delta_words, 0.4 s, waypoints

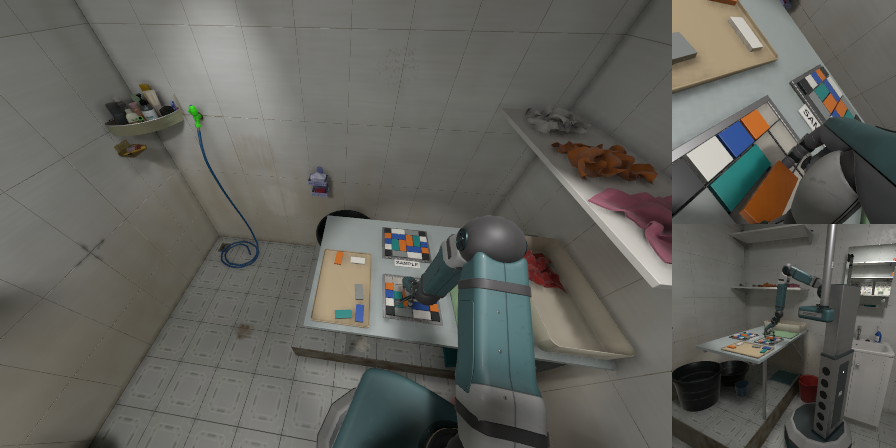R 292 883 394, 11 99 -13, 1 12 99, 44, tips 16 6 124, 15 86 125, 7 43 65. Base. Camera 1790, 0 74 67, 100 0 0

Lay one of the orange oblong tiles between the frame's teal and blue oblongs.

R right 6 down 2 near 2 tipaway 0 close 14t500506500i500493500m500500500 B500500500
